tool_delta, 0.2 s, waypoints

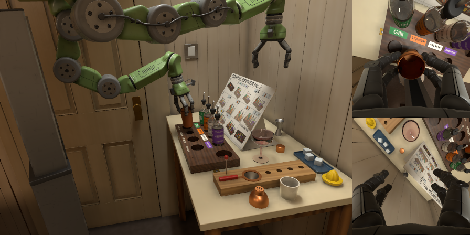R 368 160 929, 2 100 2, -89 0 45, 95, tips 19 -56 147, 18 55 147, -18 55 147, -18 -56 147. L 21 386 1067, 21 98 -4, 43 -13 -90, 40, tips 18 28 146, 18 -28 146, -18 -28 146, -18 29 146. Base. Camera 529, -3 36 93, 100 7 0

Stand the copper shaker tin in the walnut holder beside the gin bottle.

R501500500500500500501t500500500i500500500m500500500r500500500 L515459510501500499485t500488497i500518495m500519495r500482494 B500500500
